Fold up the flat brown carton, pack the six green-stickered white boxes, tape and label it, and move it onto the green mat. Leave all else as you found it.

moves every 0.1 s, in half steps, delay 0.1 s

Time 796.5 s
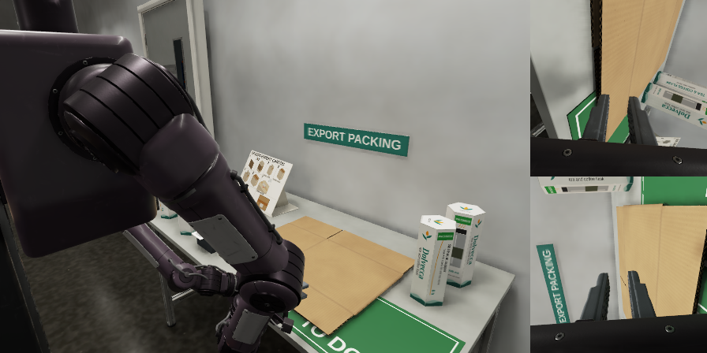C519 R525646434574523563485597482020e501573351 L501665457583545534536412530020e392579442

R500498497
R499498496
hold
hold
hold
R497498500501500499500 L512526513
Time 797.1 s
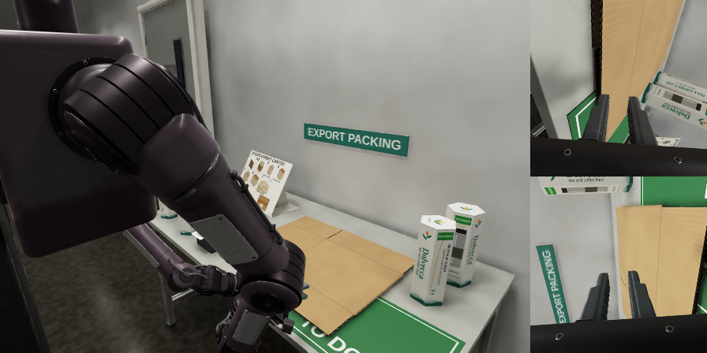C519 R525646434574523563485597482020e502573350 L501665457582545534536412530020e392579442

R493496501 L525552526
R493496501 L522546523
R497496500 L514530517
L510516513
R496498498 L508504509
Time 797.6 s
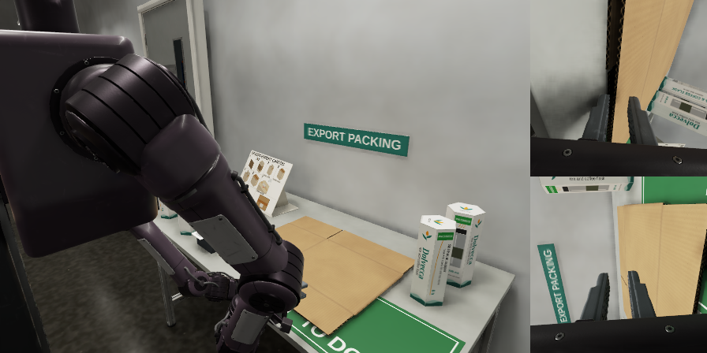C519 R524646434574522563485597483020e501573351 L506676463583545534536412530020e409580433

L507500507
R497498500 L508498509
L508494506
L506490503
L505492506
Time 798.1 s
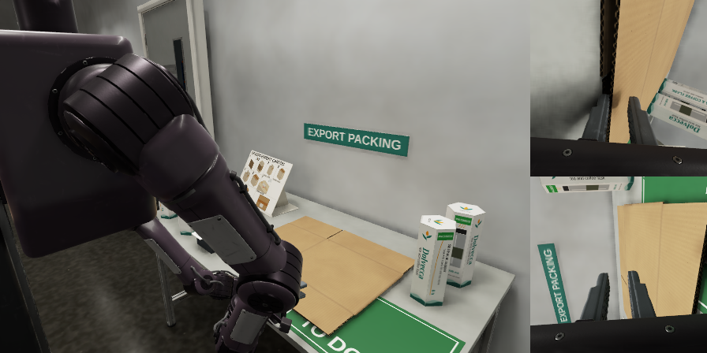C519 R524646434574522563485597483020e501573351 L508675464582545534536412530020e411579433

L507494507500500500480
L507494504
L503498503
L499502501
L497504497
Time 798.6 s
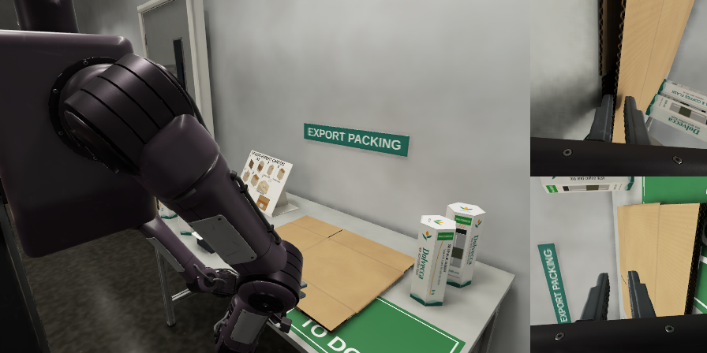C519 R524646434574522563485597483020e501573351 L510675466582545534536412530006e415579432

hold
L496500496500500500500
L497490497502500496500
L499478499504500493500
L501460501509500489500
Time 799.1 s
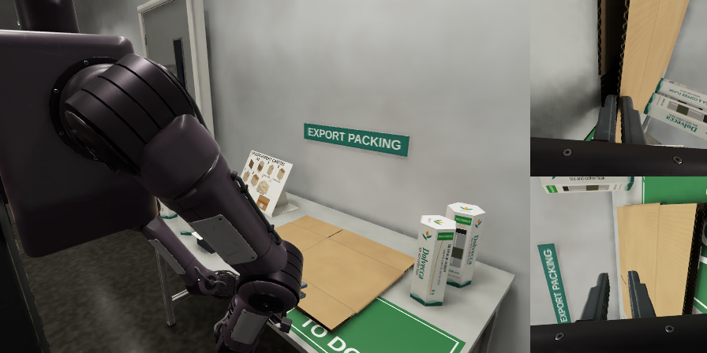C519 R524646434574522563485597483020e501573351 L510674466584541535533410527005e415579430

L501444501512500483500
L503432503510500485500
R499500499 L504426502506500492500
R499508499 L503424500497500500500
R499514499 L500426497493502507500e443476579
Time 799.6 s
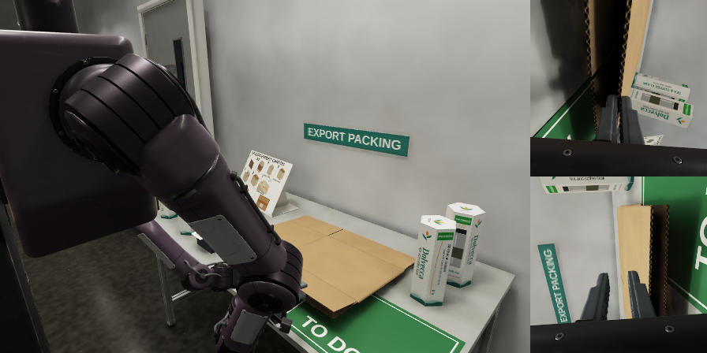C519 R524647434574522563486597483020e500574351 L511656466586533539526406522003e399579443

R497510497 L500430497491502508500
L503442497493502507500
L504464496496502504500
hold
hold
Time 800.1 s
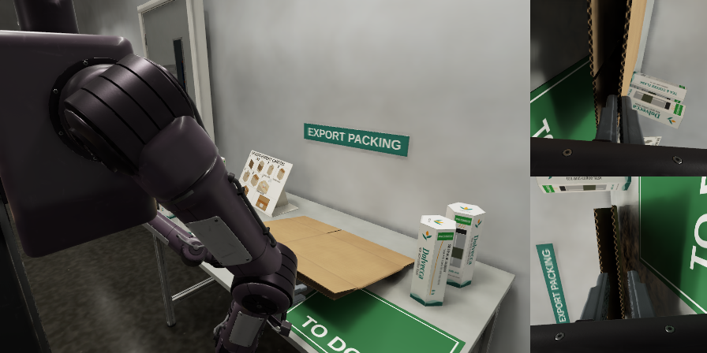C519 R524648434574522563485597483020e499574351 L511645466584540537531409526003e392574453

L500498497499502499500
hold
hold
L500498497499504499500
R497498500
hold
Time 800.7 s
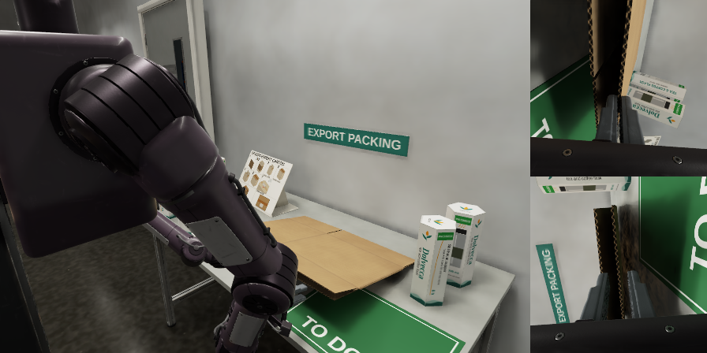C519 R524648434574522563486597483020e499574351 L511645466585539536531409526003e392574453

hold
hold
R515502510
R532508525
R539510532
R536510532500500500480
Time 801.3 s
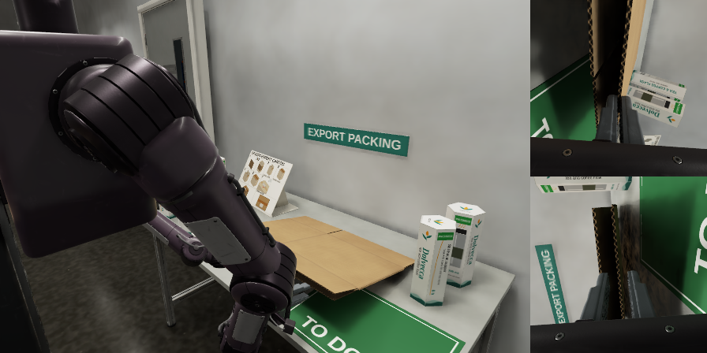C519 R528649438574522563486597483020e497574353 L511645466585539536531409526003e392574453

R533508526
R526506519
R515500510
R504494504
R500492500
